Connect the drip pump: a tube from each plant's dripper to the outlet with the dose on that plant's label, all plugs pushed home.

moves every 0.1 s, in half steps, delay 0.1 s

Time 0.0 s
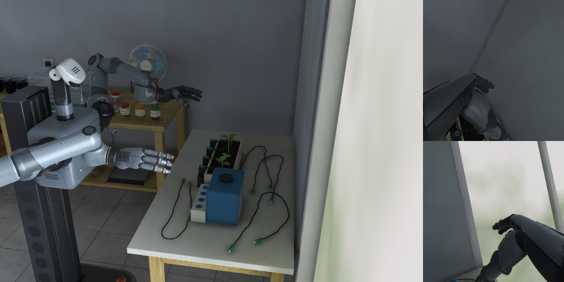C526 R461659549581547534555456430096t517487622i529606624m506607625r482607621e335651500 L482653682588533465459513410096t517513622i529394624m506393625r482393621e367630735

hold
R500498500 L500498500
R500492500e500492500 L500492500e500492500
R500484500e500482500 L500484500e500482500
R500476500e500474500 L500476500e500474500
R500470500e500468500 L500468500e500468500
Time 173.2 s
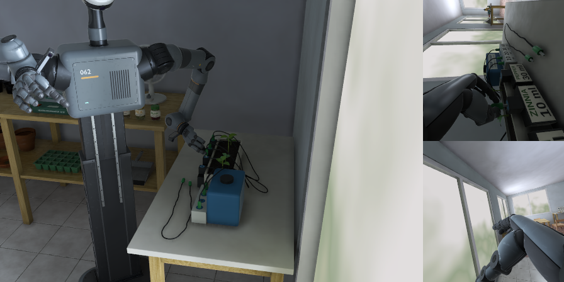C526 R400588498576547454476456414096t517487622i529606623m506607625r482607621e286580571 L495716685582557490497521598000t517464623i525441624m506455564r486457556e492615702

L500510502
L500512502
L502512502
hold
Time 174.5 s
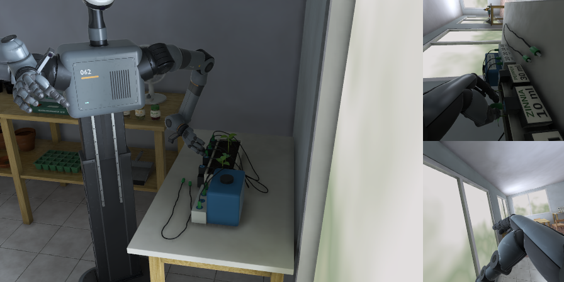C526 R400588498576547454476456414096t517487622i529606623m506607625r482607621e286580571 L494718685582556490497521598003t516466623i525439625m506455564r486457556e491616703

L500496500t500502500m500500501
L504488498496500502500t500503500m500501505r500501505
L506482498492498503500t501498500i500502500m500501511r500502510
L508478499490498505500t501496500i500504500
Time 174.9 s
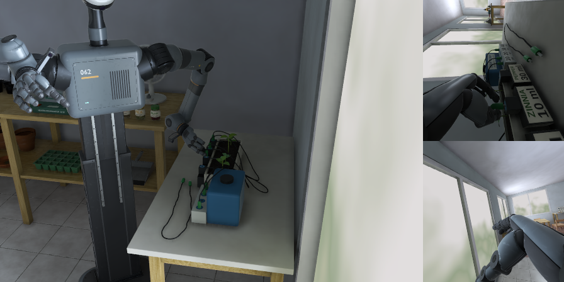C526 R400588498576547454476456414096t517487622i529606623m506607625r482607621e286580571 L494718685582556490497521598005t516468623i525438625m506455564r486457556e492616703

L508480497490500503500r500501506
L506486498t500496500i500505500
L502494500498500502500t500497500i500505500
L500500500t500497500i500505500
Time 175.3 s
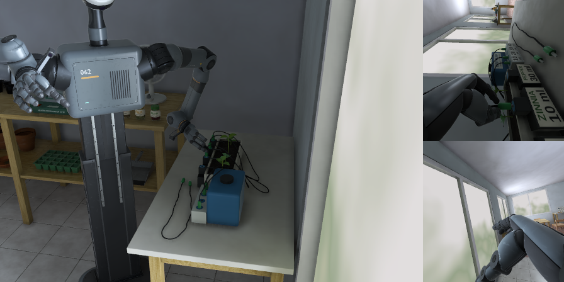C526 R400588498576547454476456414096t517487622i529606623m506607625r482607621e286580571 L496713684580558487496528596000t517465623i525442625m506456575r487460567e493613702

L498504500t500497500i500505500
L500508500t500498501i500501500
L500514502t501491497i499511496m500500499r500500499
L502520504500500500500t503479492i498523489m500500497r500500497
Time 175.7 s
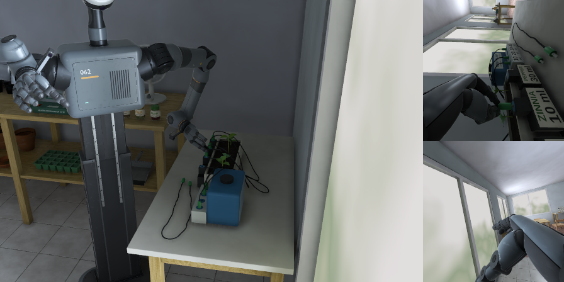C526 R400588498576547454476456414096t517487622i529606623m506607625r482607621e286580571 L496713684580558487495528596000t516463623i524445626m506456575r487460567e493613702

L502524506t505470485i497534481
L503526508m500500497r500500497
L505530510t507473487m500500497r500500497
Lm500500497r500500497
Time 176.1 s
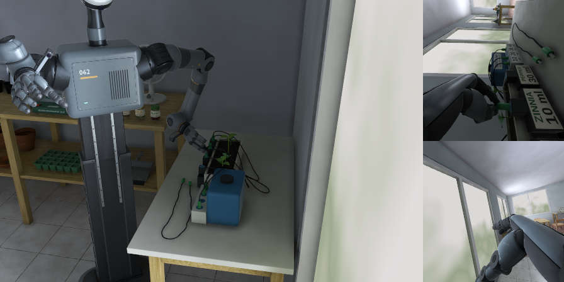C526 R399588497576547455476456414096t517487622i529606623m506607625r482607621e286580571 L495716684580558486496529596000t513458622i524444626m506456572r487460564e492616702

Lm500500497r500500497
Lm500500497r500500497
Lm500500497
Lt507476489i497532483m500500497r500499497
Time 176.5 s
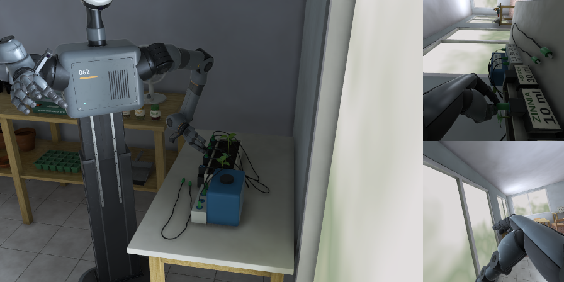C526 R399589497576547455475456414096t517487622i529606623m506607625r482607621e286580571 L495716684581557485496530595000t513457622i524444626m506456568r487460560e491616703

L508514505t507478490i497530484m500500497
L504506500t507480491i498528486
L502500498t507481492i498527487m500499498r500499499
L498494496t506482493i498525488
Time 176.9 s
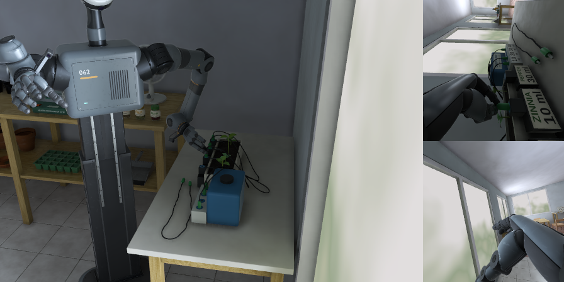C526 R399589497576547455476456414096t517487622i529606623m506607625r482607621e286580571 L495716684580558486496530595000t513458622i524444626m506456564r487459557e492616702

L498494496t506482493r500499499
Lt506482493i498524489
Li498523489
hold
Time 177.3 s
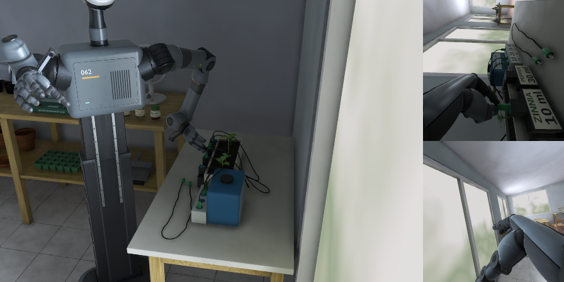C526 R400588498576547454476455414096t517487622i529606623m506607625r482607621e286580571 L495715684580559486495529596000t513459622i524446626m506455563r486458556e492614702

Lt505482493
L498500500t505490496i499514493m500501503r500501503
L500502500t504504500i500499498m500502507r500501505
L500502500t503514501i501488500m500501507r500504507
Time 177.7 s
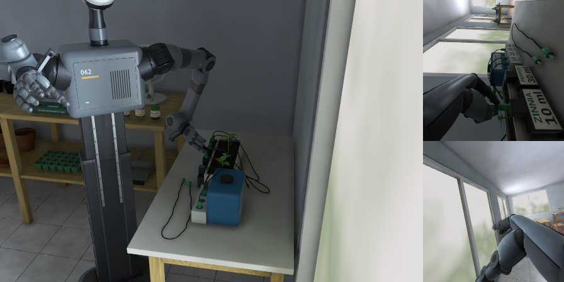C526 R400588498576547454476455414096t517487622i529606623m506607625r482607621e286580571 L495715684580558486496529596000t513459622i524446625m506456565r487458557e492615702

L498502500t503515501i501487500m500500506r500502507
L494500502501500508500t502514500i501487500m500499506r500500506
L490498501501500514500t501506500i500495500
L482492503503500516500t500501500i500499500r500499502
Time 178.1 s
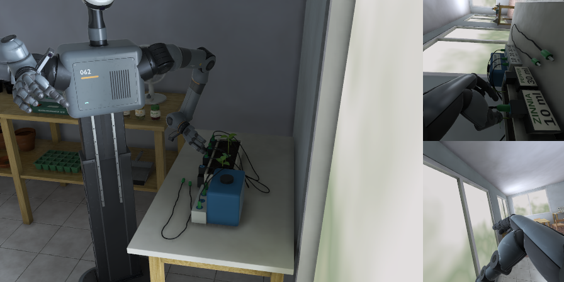C526 R400588498576547454476456414096t517487622i529606623m506607625r482607621e286580571 L494715684578561487494528596015t517475623i525432625m506456573r487460566e493614702

L476484502503500518500m500500501
L470474502501500520500i500501500
L468470502501500518500t500499500e521474488
L480478503e517482489
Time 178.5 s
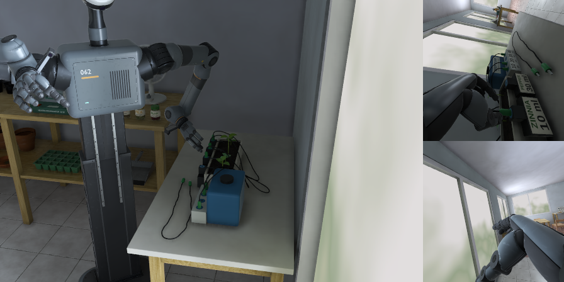C526 R400588498576547454476456414096t517487622i529606623m506607625r482607621e286580571 L489712684569571488491526596015t517475623i525433625m506456575r487459567e496609701

Le509498493
L500500500500500500500
hold
L498502500500502500500
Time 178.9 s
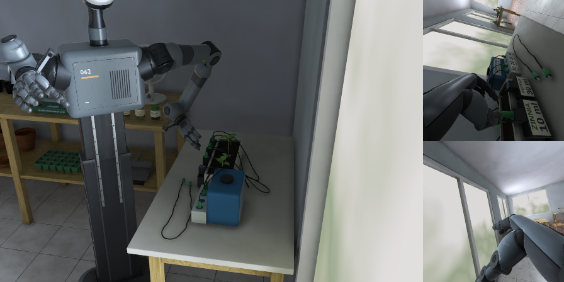C526 R400588498576547454476456414096t517487622i529606623m506607625r482607621e286580571 L487710684567573488490525596014t517475623i525433625m506456575r487459567e498607699

L494508504502508500500
L487514507506518500500
L483516507510526501500
L484516505512532499500
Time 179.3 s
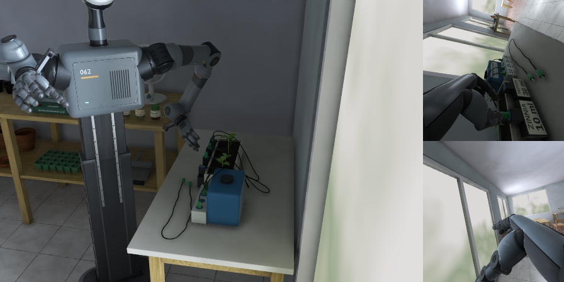C526 R400588498576547454476456414096t517487622i529606623m506607625r482607621e286580571 L485711685566574485496523597014t517475623i525433625m506456575r487459567e498608699

L484516503512536499500
L486516499512538499500
L486516497516536501500
L486516493520528503500t500498500i500503500
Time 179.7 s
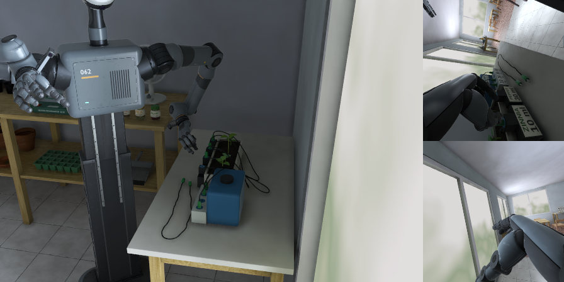C526 R400588498576547454476456414096t517487622i529606623m506607625r482607621e286580571 L481715685561575474525513596014t517475623i525433625m506456575r487459567e500608697

L487516489519512509500
L487514485519494513500t500491498i499509497m500500498r500500498
L489514485521484512500t500499500i500502500m500500499r500501500
L489514483523482510500t500494499i499506499m500500499r500500499
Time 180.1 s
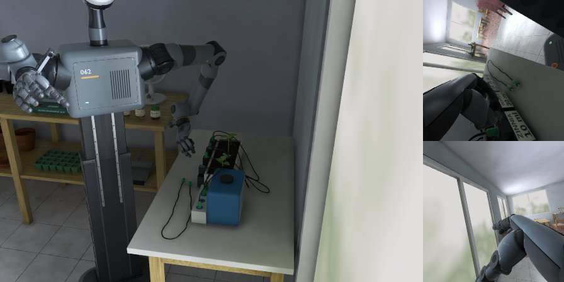C526 R400588498576547454476456414096t517487622i529606623m506607625r482607621e286580571 L479719683554582483529501596006t517470623i525439624m506456574r487459566e504606694

L489514481529490510500t500502501i500496501m500500501r500500501
L489514481535500509500i500497501
L491514479537506509500
L491514479537508509500
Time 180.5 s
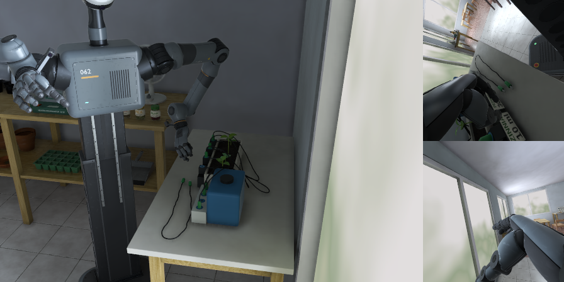C526 R400588498576547454476456414096t517487622i529606623m506607625r482607621e286580571 L477722680550586503524483596007t517470623i525437624m506456575r487460566e507602691

L491514479536510507500
L490514479536514507500
L490514479534516506500
L492514477534516506500
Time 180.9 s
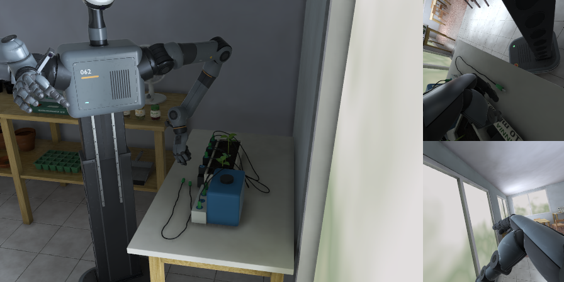C526 R400588498576547454476456414096t517487622i529606623m506607625r482607621e286580571 L475725677547585523532459586009t517471623i525436625m506456575r487460567e509600688

L494514477536516507500
L494514477536516507500
L491512479533518508500
L491512479531518510500
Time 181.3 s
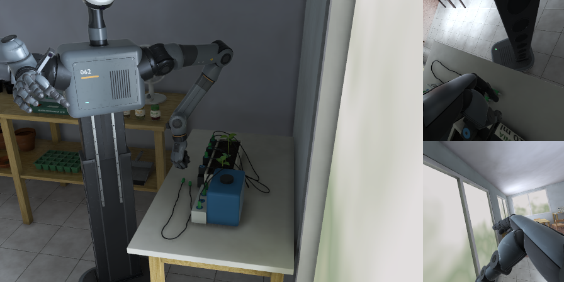C526 R400588498576547454476456414096t517487622i529606623m506607625r482607621e286580571 L473729673546580539543441568009t517471623i525436625m506456575r487460567e510603686

L493512481529520514500
L493512481529522518500
L495512480527522520500
L495512480526520522500
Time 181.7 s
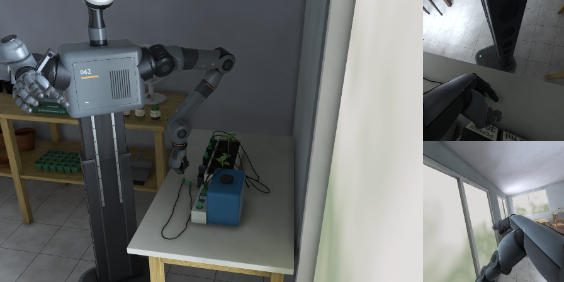C526 R400588498576547454476456414096t517487622i529606623m506607625r482607621e286580571 L471731668544574550561434544009t517471623i525436625m506456575r487460567e513610682

L495512480524520524500
L495510480520520526500
L495510480514518531500
L497510482508516533500
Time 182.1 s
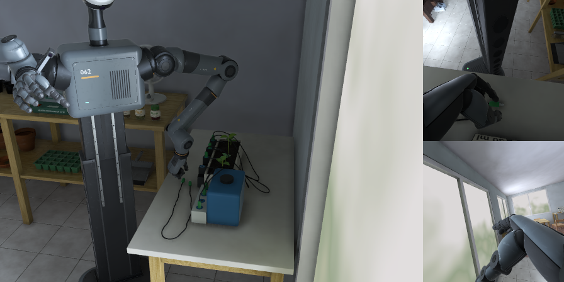C526 R400588498576547454476456414096t517487622i529606623m506607625r482607621e286580571 L470734664539574556577441524009t517471623i525436625m506456575r487460567e516616675

L497510480505516534500
L497508480507516537500
L497508480507516537500
L497508480507514535500
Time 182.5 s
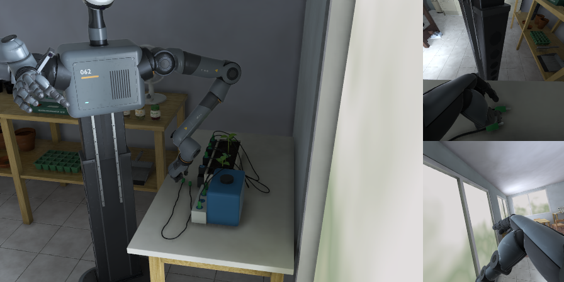C526 R400588498576547454476456414096t517487622i529606623m506607625r482607621e286580571 L469736659525579555592463511009t517471623i525436625m506456575r487460567e519618667

L495508480506512531500
L493508479504510526500
L493506483505508518500
L495504488503506512500
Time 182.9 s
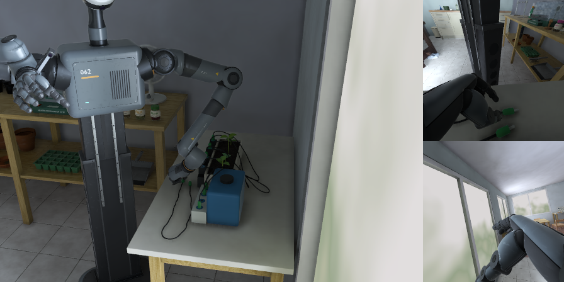C526 R400588498576547454476456414096t517487622i529606623m506607625r482607621e286580571 L468738655513581557599483502009t517471623i525436625m506456575r487460567e520622660

hold
hold
hold
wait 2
L503502512t500502500i500499500
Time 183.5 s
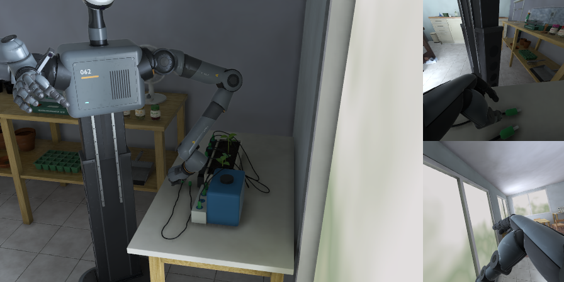C526 R400588498576547454476456414096t517487622i529606623m506607625r482607621e286580571 L467738654511581557599487500009t517471623i525436625m506456575r487460567e520624659

L506504527500498498500
L508506533
L508510531498498496500
L506518527498498496500
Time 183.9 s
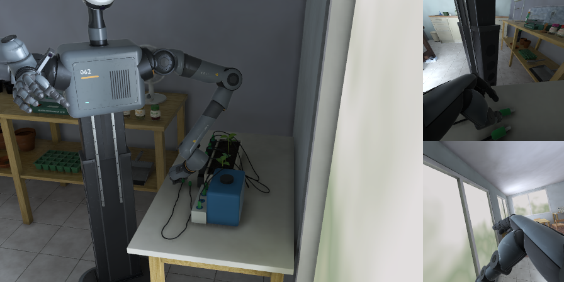C526 R400588498576547454476456414096t517487622i529606623m506607625r482607621e286580571 L468739659511581557599486501011t517473623i525435625m506456575r487460567e520623660

L504522522500498496500
L503522512500498498500
L502520506498498498500
L498516500
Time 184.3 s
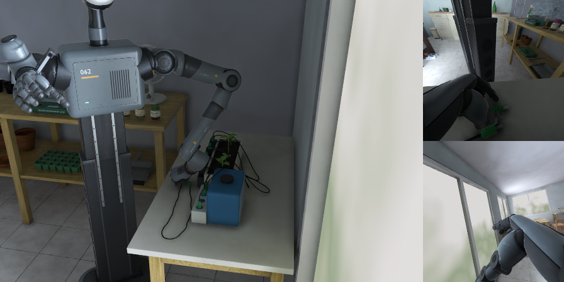C526 R400588498576547454476456414096t517487622i529606623m506607625r482607621e286580571 L469743663512581557599483503011t517473623i525435625m506456575r487460567e519624662

L498512500
L502512498
L504514498
Li500495501
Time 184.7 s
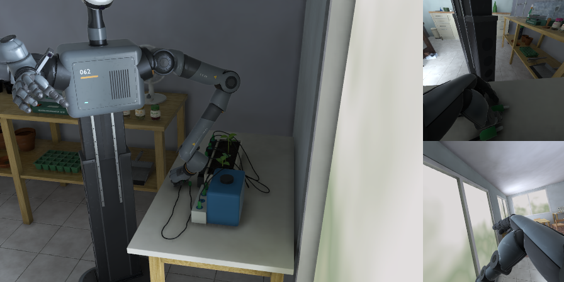C526 R399588498576547454476456414096t517487622i529606623m506607625r482607621e286580571 L468745663512581557599483503009t517473623i525439624m506456575r487460567e518626662

L508512499498500498500
Lt500499500i501493502
Li501493502
Li501492502
L504506496
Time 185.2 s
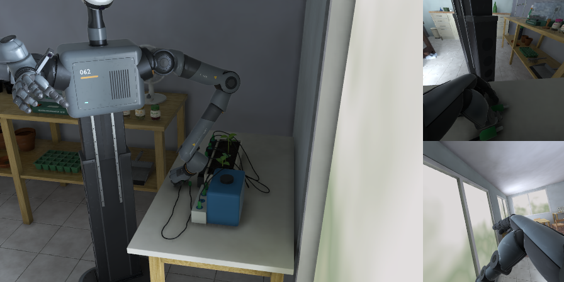C526 R399588498576547454476456414096t517487622i529606623m506607625r482607621e286580571 L468745663512581558599483503009t517473623i525438624m506456575r487460567e518626662

L502500496t500497500i501496502
Lt500495500i500501501
L500502496498500498500i500502501
L500502498t500495500i500504500
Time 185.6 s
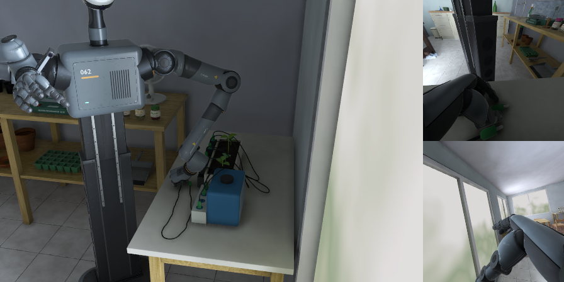C526 R400588498576547454476456414096t517487622i529606623m506607625r482607621e286580571 L469745663512581557599483503007t517470624i525437625m506456575r487460567e518626662

Lt500496500i500505500
L502502498498500498500t500496500i500506500
Lt500499499i500502499
Lt500494498i499506497m500500499r500500499
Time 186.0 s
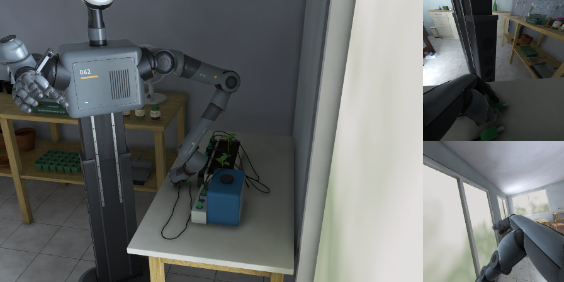C526 R400588498576547454476456414096t517487622i529606623m506607625r482607621e286580571 L468745663513581557598482503002t517467624i525440626m506456575r487460567e518626662

Lt501490497i499510496m500500497r500500497
Lt501488496i499511496
L502496498t501490497i499509497m500500497r500500497
L502490498t501489497i499509497m500500497r500500497
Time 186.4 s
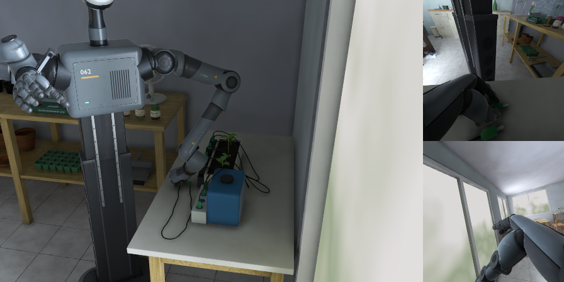C526 R400588498576547454476456414096t517487622i529606623m506607625r482607621e286580571 L469745663513581557598482503001t517466623i525442624m506456572r487460564e518626662

L500482500t503491497i500508497m500500497r500500497
L500478500t503495499i499504499m500500497r500500497
L500478500t504497499i500504499m500500497r500500497
L500482500t503497499m500500497r500499498
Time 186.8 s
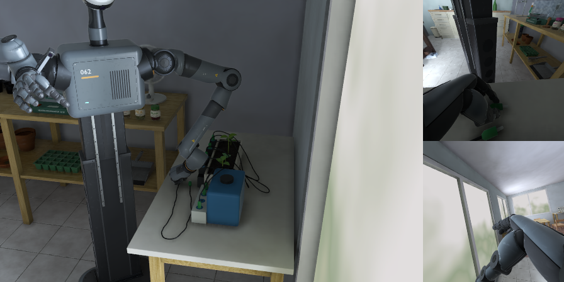C526 R400588498576547454476456414096t517487622i529606623m506607625r482607621e286580571 L469742662513581557598482503000t515465623i525441625m506456569r487460561e519623663

L500490500
L500496500
hold
hold
